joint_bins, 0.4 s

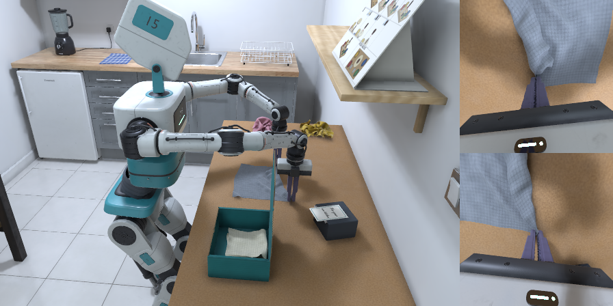R joints 94 2 -114 48 109 -76 -47, 587 -47 822, 0 0 -100, 100 0 0, 7. L joints 92 35 -103 82 94 -78 -43, 531 202 823, 0 0 -100, -100 0 0, 2. Torso joints 311. Base. Camera 458 -1298 1673, -8 88 -47, 100 10 0

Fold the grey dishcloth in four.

127 126 128 123 128 127 126 8 127 127 128 125 128 128 126 0 128 128 128 128
